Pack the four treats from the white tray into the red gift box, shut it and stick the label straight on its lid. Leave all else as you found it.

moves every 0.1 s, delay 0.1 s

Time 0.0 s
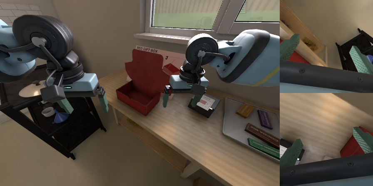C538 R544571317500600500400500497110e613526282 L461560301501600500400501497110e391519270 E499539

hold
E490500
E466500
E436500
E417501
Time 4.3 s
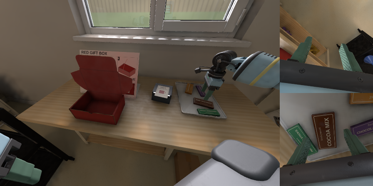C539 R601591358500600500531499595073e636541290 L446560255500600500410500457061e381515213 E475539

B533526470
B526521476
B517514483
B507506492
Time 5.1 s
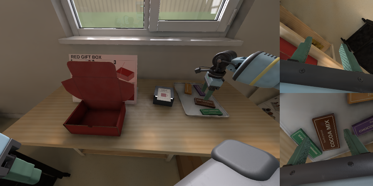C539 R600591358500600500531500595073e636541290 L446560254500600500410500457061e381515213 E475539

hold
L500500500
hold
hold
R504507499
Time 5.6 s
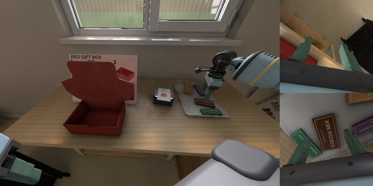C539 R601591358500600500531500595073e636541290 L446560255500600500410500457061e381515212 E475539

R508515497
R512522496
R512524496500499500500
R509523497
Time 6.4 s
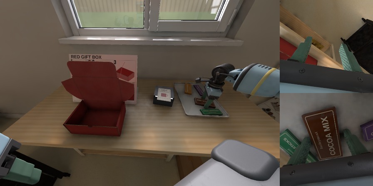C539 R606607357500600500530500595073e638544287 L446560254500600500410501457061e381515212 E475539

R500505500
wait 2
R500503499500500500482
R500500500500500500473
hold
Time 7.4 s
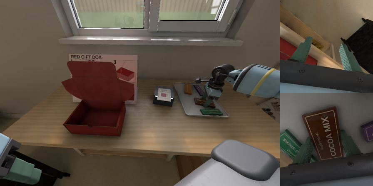C539 R606607357500600500530500595057e638544287 L446560255500600500410500457061e381515212 E475539

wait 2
R499489499
R496476498500498500500
R484465494500494500500
R470461489500489500500
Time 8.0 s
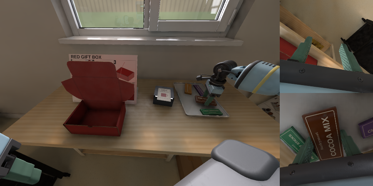C539 R605600356500600500528500596057e639543286 L446560255500600500410500457061e381515212 E475539

R457464485500483500500
R449472482499480500500
R444479481499478500500
R442484480500477500500e484491520 Le500500500
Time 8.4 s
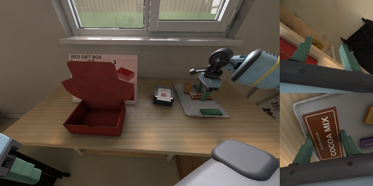C539 R585586349500600500502500600057e636541289 L446560255500600500410500457061e381515212 E475539

R441488479500477500500e481490522
R440490479499477500500e476490525
R440493479499477501500e472492527
R440494480500477501500e468491527
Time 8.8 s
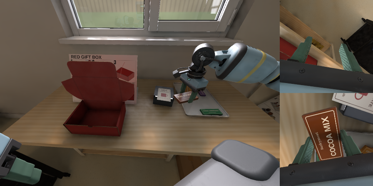C539 R560581339501600500467500594057e628538299 L446560255500600500410500457061e381515213 E475539

R440495480500476501500
R440495480500476500500
R440496481500477500500
R439497482499477500500e449492524
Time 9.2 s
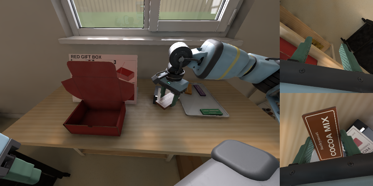C539 R534579330501600501436500577057e611534311 L446560254500600500410500457061e381515212 E475539

R440497483499477501500e446491520
R439498485500477501500e445492516
R438499489500477501500
R437500492500477500500
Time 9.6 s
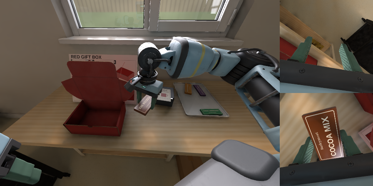C539 R507578323501600500413501550057e588530320 L446560255500600500410500457061e381515212 E475539

R437502497500478501500
R439504501500480501500
R441508505501482501500
R446511507501484500500
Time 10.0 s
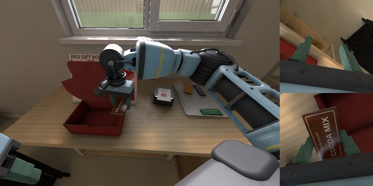C539 R480579321500600499402501519057e560531322 L446560254500600500410500457061e381515212 E475539

R459511507501489500500
R473509506500494501500
R488505505500497501500
hold
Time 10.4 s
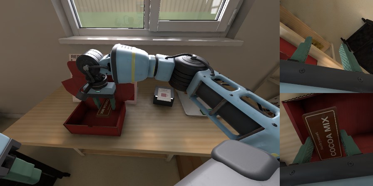C539 R464583323500600499400500505057e542534318 L446560255500600500410500457061e382515212 E475539

hold
hold
R500509500
R500519500
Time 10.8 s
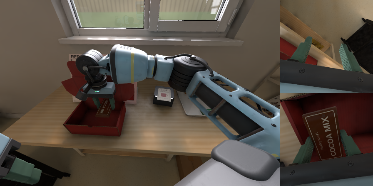C539 R464583324500600500400500504057e541534318 L446560255500600500410500457061e381515212 E475539

R500530500e501511501
R500537500
R500538500
R500534500
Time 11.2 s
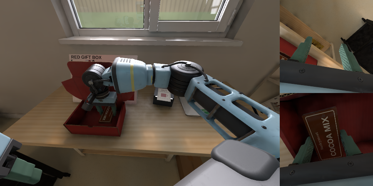C539 R464598323500600499400500504057e541539319 L446561255500600500410501457061e381516212 E475539

R500525500
R500517500501500500511
R500509500
hold
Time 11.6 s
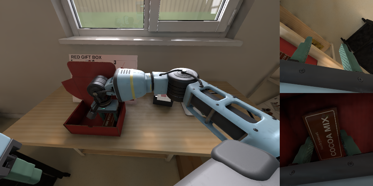C539 R464608324500600500400500504057e541546318 L446561255500600500410500457061e381516212 E475539

hold
hold
hold
R500498500
R500489500
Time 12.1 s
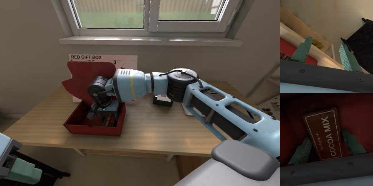C539 R464608324500600500400500504068e541546318 L446561255500600500410500457061e381516212 E475539

R500477500
R501463500
R505454500500501500500
R519451501500502500500
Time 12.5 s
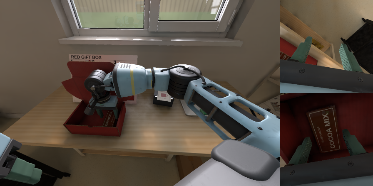C539 R464598324500600500400500504068e541541319 L446561255500600500410501457061e381516212 E475539

R534455502501503499500
R548467504502503499500
R557479505502503499500
R562488509e560493504
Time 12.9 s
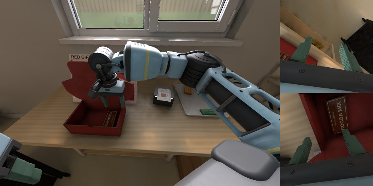C539 R477580325500600502400500508068e554532321 L446561255500600500410501457061e381516212 E475539

R563493513501502499497e560495499
R562498516501503499497
R561501520501503499500
R559502524502503499500
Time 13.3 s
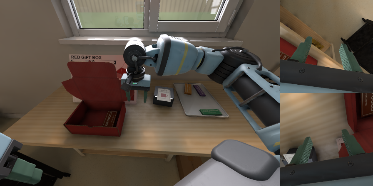C539 R504576330501600505401500512065e580530322 L446561255500600500410501457061e381516213 E475539

R558503528502504499500
R556504531502504499500
R554504533503504499500e538504484 Le500501500
R554505534503504499500e533503484
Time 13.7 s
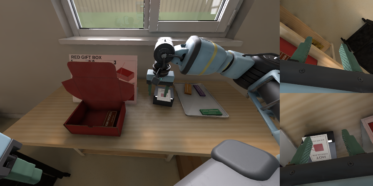C539 R529577342502600508401500517065e601534317 L446561255500600500410501457061e381516212 E475539

R553505535503504499497e528505485
R552507536503505499500e523506487
R551508537503505499500e518505489
R551508537503505499500
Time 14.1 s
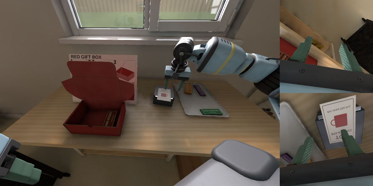C539 R552579358503599512403500523062e614535310 L446560254500600500410501457061e381515212 E475539

R551509537503504499500
R550512537503504499500
R549513537503505499500
R547515535503505499500
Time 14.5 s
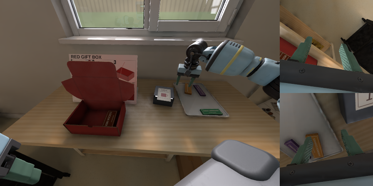C539 R574583374505599515404500530062e619538306 L446560255500600500410501457061e381515212 E475539

R542516532503504499500
R531513524503503499500
R519509516
R509504508
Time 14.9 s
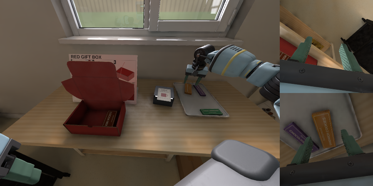C539 R592590388507598518407500536062e619540307 L446560254500600500410500457061e381515212 E475539

hold
hold
hold
hold
R501510505
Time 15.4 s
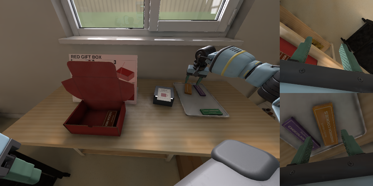C539 R594591390507598519407500536062e618541307 L446560254500600500410500457061e381515212 E475539

R502520510500501500500e491502507
R502526511
R502526509501501500500
R502525505
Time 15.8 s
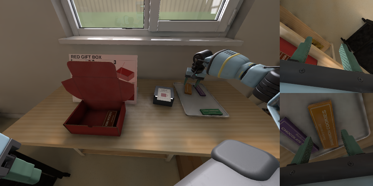C539 R595598393507598519407500537062e615542310 L446560255500600500410500457061e381515212 E475539

R501519502
R500511500
hold
hold
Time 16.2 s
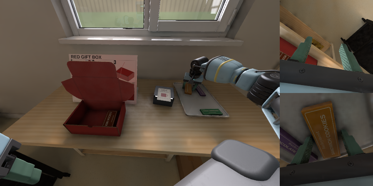C539 R595606395507598519407500537062e614545310 L446560254500600500410500457061e381515212 E475539

R500500500500500500472
hold
hold
hold
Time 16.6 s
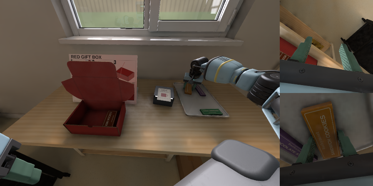C539 R595606395507598520407500537046e614545310 L446560255500600500410500457061e381515212 E475539

hold
hold
R499489499
R497477497
R487466488
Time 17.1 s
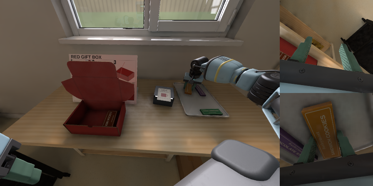C539 R595605394508598519407500537044e614545310 L446560254500600500410500457061e381515212 E475539

R476462478500499500500
R466466469
R459473463499499500500
R455480460499498500500
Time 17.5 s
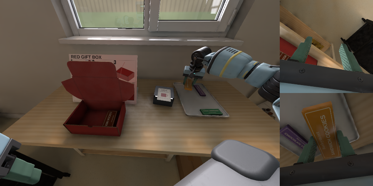C539 R586590386508598520407500536044e619540307 L446560255500600500410500457061e381515212 E475539

R454485459499498500500e502492499
R453488458
R452490458499498500500
R452492459
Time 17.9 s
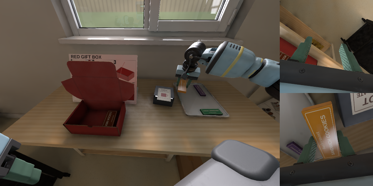C539 R566582368508598520406500534044e620537306 L446560254500600500410500457061e381515212 E475539

R452493459499498501500
R451494459499498501500e480493514
R450495459500498500500e475490514
R449496460500497500500e468490517
